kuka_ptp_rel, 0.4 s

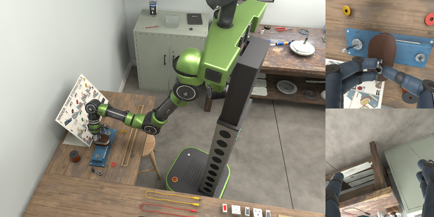R joints 53 -16 110 -38 -94 -52, 216 -531 848, 17 -37 -91, 98 12 13, 126, tips 0 -75 146, 12 74 147, -12 74 147. L joints 15 21 82 -31 -104 -91, 567 385 924, 6 -16 -99, -36 92 -17, 6, tips 0 12 128, 12 -10 130, -12 -11 130. Torso joints 708. Base. Camera -203 943 2175, 33 -57 -76, -87 -49 -1

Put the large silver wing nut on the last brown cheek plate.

L: PTP_REL {A1 0.05, A2 -0.03, A3 -0.80, A4 0.57, A5 0.88, A6 1.17}
L: GRIP(0.0)
